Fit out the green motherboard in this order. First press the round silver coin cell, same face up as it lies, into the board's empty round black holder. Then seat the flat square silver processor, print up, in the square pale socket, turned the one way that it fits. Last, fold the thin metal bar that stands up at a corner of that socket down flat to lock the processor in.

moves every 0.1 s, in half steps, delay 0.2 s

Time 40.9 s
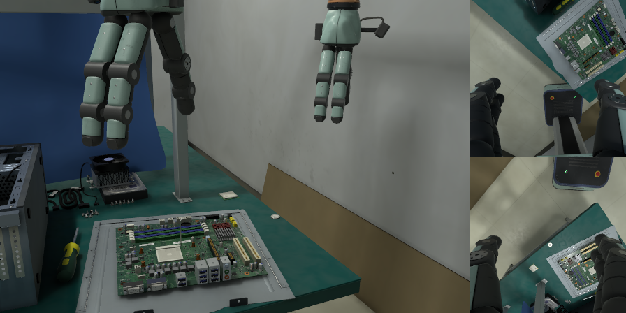C517 R550539470500600500464500407152t500408677i515590678m485590678e626424462 L475527384500600500536500593152t500592677i515409678m485409678e548437337

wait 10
R495508502500498500500t500504500i500497500m500497500 L500500496
R488518501t500507500i500493500m500493500 L498500490
R480530504500496500500t500510500i500490500m500490500 L496500485
R475538506500494500500t500510500i500490500m500490500 L498500481
R470548507500492500500t500509500i500490500m500490500 L497500479
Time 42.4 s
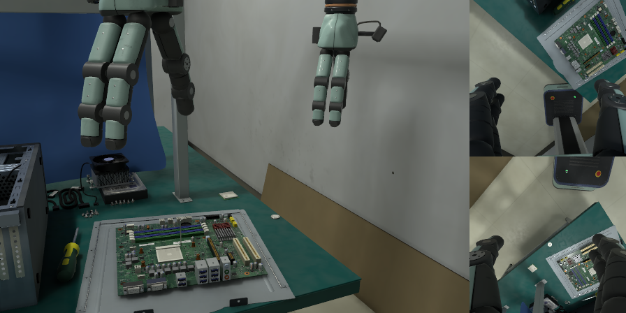C517 R549541470500600500465500406148t500414677i515585679m485585679e625425463 L475527382500600500536500593152t500592677i515409678m485409678e548436337

R466556506500490500500t500507499i500490499m500490499 L497500474
R463560507500490500500t500506499i500490499m500490499 L495500469
R461558508501490503500t500506500i500490500m500490500 L496500467
R463558508501490503500t500507500i500490500m500490500 L496500467
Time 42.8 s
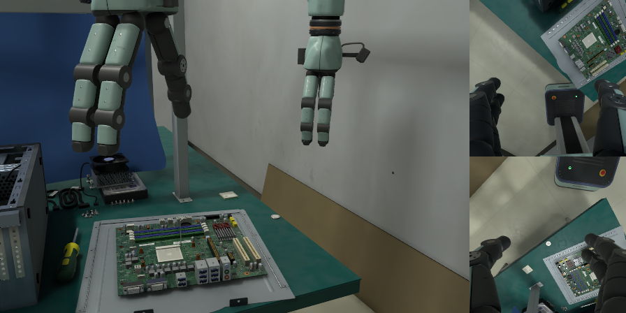C517 R542552472501600500471500404123t500425677i515571678m485571678e615430466 L474527377500600500536500593152t500592677i515409678m485409678e548435334

R463558508501490503500t500508500i500489500m500489500 L495498469
R463560507500490500500t500508500i500488500m500488500 L494498471
R462560506500490500500t500508500i500488500m500488500 L497500474
R461560508502490501500t500508500i500488498m500488498 L497500479
